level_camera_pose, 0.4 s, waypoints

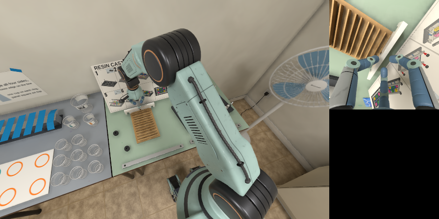R -163 641 459, 0 100 0, -33 1 95, 28, tips 0 -22 146, 19 11 146, -19 11 147. Base. Camera 1515, 0 84 54, 100 0 0
R459660365500600500467501595028t500500500i500500500m500500500 B500500500

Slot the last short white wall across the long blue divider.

R459666365500600499467501595028
